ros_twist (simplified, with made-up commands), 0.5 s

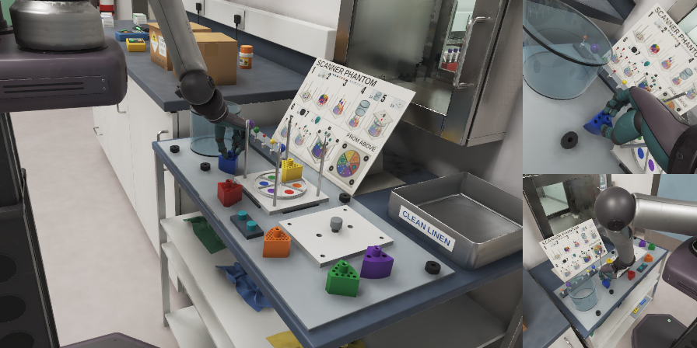R 441 194 844, 5 3 -100, 93 37 6, 22, tips 15 29 124, 24 65 125, 6 66 125, -10 40 66, -22 39 60. Base. Camera 48 -814 1317, 39 81 -44, 91 -41 6

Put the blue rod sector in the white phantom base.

twist: {linear: {x: 0.000, y: 0.000, z: 0.000}, angular: {x: 0.00, y: 0.00, z: 0.00}}
gripper: {position: 0.012}
thumb: {thumb_x: 0.000, thumb_y: 0.009, thumb_z: 0.000}
index: {index_x: 0.000, index_y: -0.013, index_z: 0.000}
middle: {middle_x: 0.000, middle_y: -0.012, middle_z: 0.000}
ring: {ring_x: 0.000, ring_y: 0.000, ring_z: 0.000}
little: {little_x: 0.000, little_y: 0.000, little_z: 0.000}
cmd_vel: {linear: {x: 0.000, y: 0.000}, angular: {z: 0.000}}
